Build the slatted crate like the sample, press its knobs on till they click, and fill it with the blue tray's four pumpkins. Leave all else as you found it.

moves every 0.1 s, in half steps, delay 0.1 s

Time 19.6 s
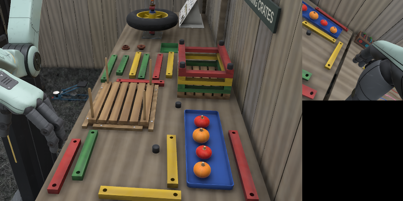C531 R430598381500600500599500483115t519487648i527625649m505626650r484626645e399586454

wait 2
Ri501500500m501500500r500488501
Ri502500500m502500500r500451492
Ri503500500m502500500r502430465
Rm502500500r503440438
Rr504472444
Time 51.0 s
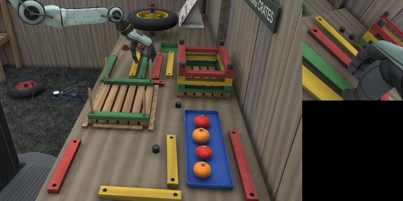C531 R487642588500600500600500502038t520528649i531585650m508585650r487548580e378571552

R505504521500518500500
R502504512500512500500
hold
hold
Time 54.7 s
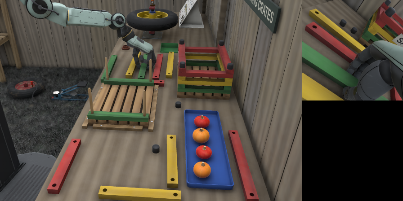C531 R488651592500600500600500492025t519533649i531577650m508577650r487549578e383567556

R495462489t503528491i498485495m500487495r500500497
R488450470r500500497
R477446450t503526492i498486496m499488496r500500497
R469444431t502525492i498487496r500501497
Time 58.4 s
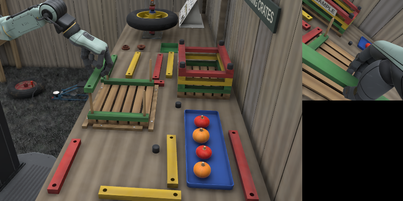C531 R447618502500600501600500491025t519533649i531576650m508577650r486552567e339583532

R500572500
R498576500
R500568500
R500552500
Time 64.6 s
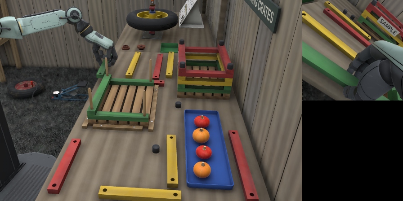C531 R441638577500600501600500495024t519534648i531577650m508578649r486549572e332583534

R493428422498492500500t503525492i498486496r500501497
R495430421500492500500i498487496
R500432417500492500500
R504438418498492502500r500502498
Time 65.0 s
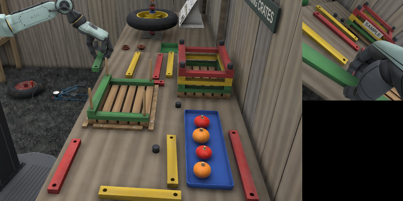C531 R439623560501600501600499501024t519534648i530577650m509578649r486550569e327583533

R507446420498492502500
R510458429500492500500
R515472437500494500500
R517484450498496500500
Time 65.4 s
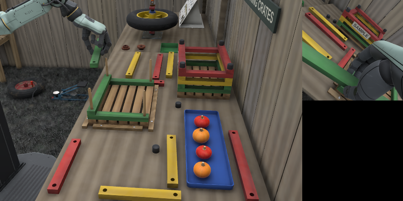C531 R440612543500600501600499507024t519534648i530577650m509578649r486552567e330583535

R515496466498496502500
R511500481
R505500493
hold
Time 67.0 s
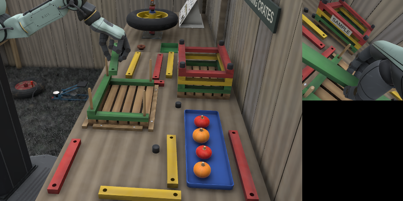C531 R464611522500600500600500503024t519535648i531577650m508578649r486552567e354583527

B556499477
B552499478
Rt503523492i498487496 B547499480
Rt503523493 B539499483
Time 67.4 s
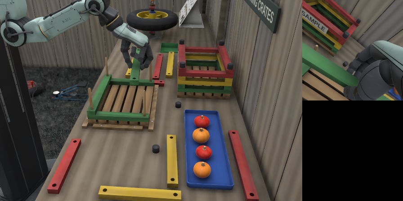C531 R488611502499600500600501495024t519534648i531577650m508578650r486552567e381583515

B530500488
Rt503524492 B519500493
R495496503 B508500496
hold
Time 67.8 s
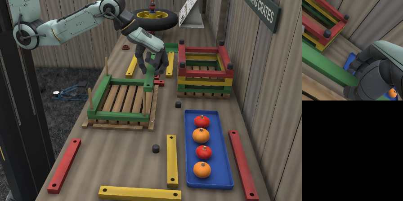C531 R498611493499600500600501491024t519534648i531577650m508578649r486552567e389583511

hold
R498498502500500498500
R502500498
hold
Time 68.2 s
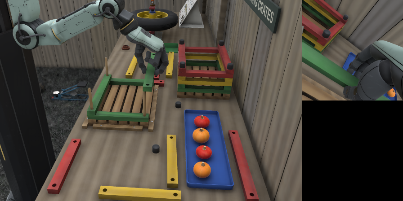C531 R497611493500600500600500491024t519534648i531577650m508578649r486552567e388583511

hold
hold
hold
R498498502
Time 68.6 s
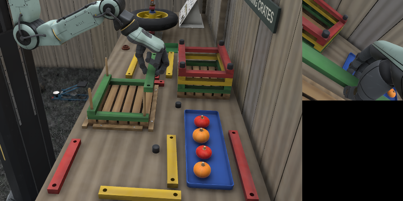C531 R497611493500600500600500491024t519534648i531577650m508578649r486552567e388583511

R499500504
R499500506500498500500
R497500504
hold
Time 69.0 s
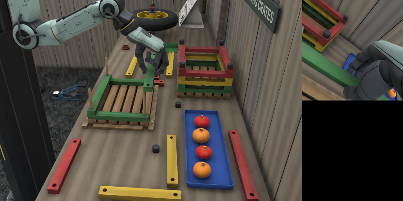C531 R497611494500600500600500492024t519534648i531577650m508578649r486552567e388583511

hold
hold
R492504513
R484510524
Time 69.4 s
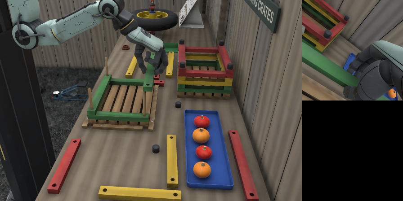C531 R497611494500600500600500492024t519534648i531577650m508578649r486552567e387583511

R483510522500502498500
R488508514
R495506505
R500510500
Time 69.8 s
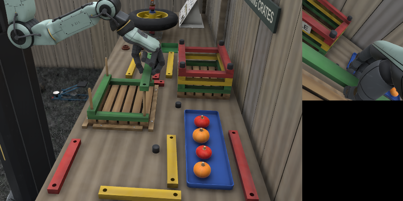C531 R494613498501600500600499491024t519534648i531577650m508578649r486552567e383583512

R500514500
R500518500
R500522500
R498532500
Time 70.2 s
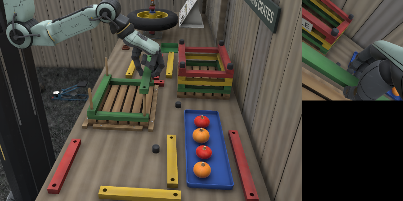C531 R494617498501600500600499491024t519534648i531577650m508578649r486552567e381583512

R498554500
R500572500
R500576500
R500568500
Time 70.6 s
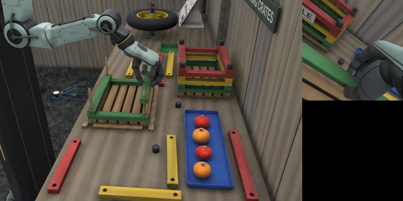C531 R494627498501600501600499491024t519534648i531577650m508578649r486552567e379582513

R500550500
R498532500
R498514500
hold
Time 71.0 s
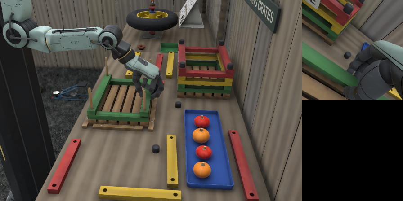C531 R494639498501600500600499491024t519534648i531577650m508578649r486552567e378582513

hold
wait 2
R500498502
hold
hold
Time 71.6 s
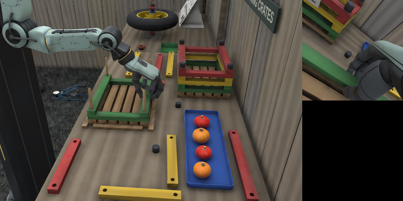C531 R494639498501600500600499491024t519534648i531577650m508578649r486552567e378582513

hold
R500500500t501513497i499493498m500494498
R500502500t499500500i500499500m500499500
R500500500t500499500i500501500m500501500
R500496498
R499482490500506500500t500500499i500501500m500501500
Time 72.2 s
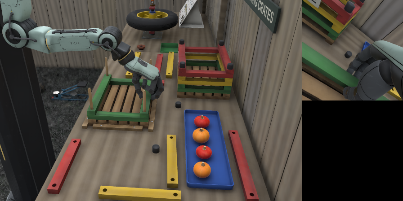C531 R494640498501600500600499491028t519532648i531579650m508579650r486552567e378582513

R501466480500514500500i500501500m500501500
R502454468500520500500t500496500i500505500m500505500r500500501
R504448456500526502500t500492501i500509500m500508500r500498505
R502448444500530502500t501489501i500511500m500510500r500496508
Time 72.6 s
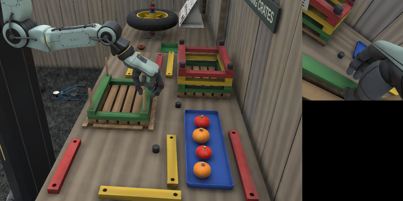C531 R494633494501600500598499482030t519532648i531581650m508581650r486552567e379582513

R501454434500532500500t501489501i500510500m500510500r500497508
R497464423500536500500r500499507
R494476412498538502500r500500505
R489488404498538502500
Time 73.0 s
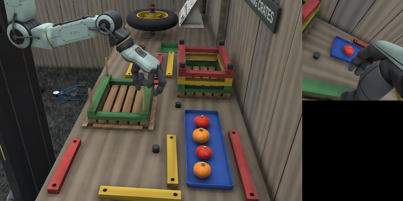C531 R493622477501600501589499455056t519518649i531593650m508593650r486549577e384583512

R488498397500536502500
R491506394498536502500
R493512392498538502500
R493518392498538502500
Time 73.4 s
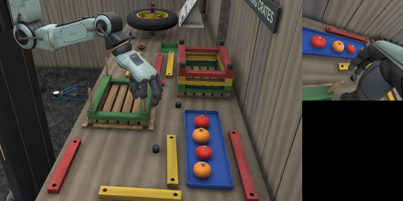C531 R491622455501600501573500432057t519518649i531594650m508594650r486549579e392583509

R493522392498538502500
R495526394498538500500
R497530395498538500500
R499532395498538502500
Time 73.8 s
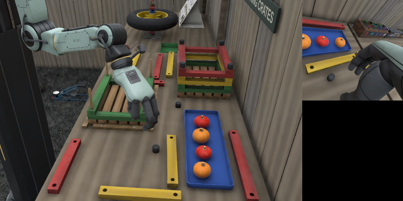C531 R490627431501600501550501414057t519518649i531594650m508594650r486549579e401582502

R499532395498538502500
R500534397498538502500
R500534403498538500500
R500532411498536500500
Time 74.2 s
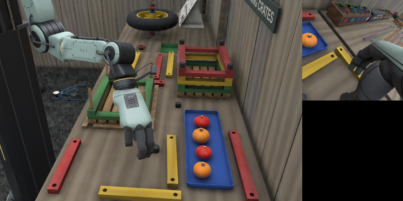C531 R489633411500600501527501404057t520518649i531594650m508594650r486549579e410579493

R500530417498534502500
R500526429498528502500
R500522441498524500500
R502516460498518500500
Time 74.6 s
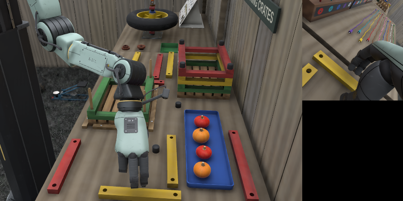C531 R489640393500600501502501400057t520518649i531594650m508594650r486549579e421573481

R501510476498512500500
R499504490
R500502498
hold
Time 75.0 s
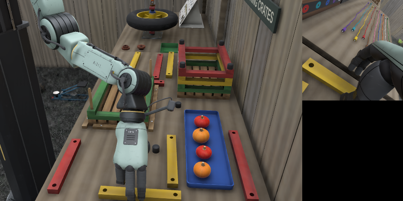C531 R489642386500600501492501400057t519518649i531594650m508594650r486549579e426569475

hold
R502520502t500504500i500497500m500498500
R503540505t500507500i500494500m500494500
R501546504t500510500i500491500m500491500
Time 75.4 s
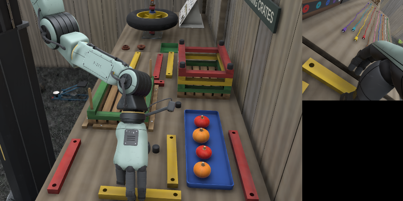C531 R489645387500600500492500400054t520520649i531592650m508593650r486549579e427569475

R500538502t500511500i500490500m500490500
R500520500t500511500i500489500m500489500
R500502500t500510500i500493500m500489500
Rt500506500i500493500m500495500
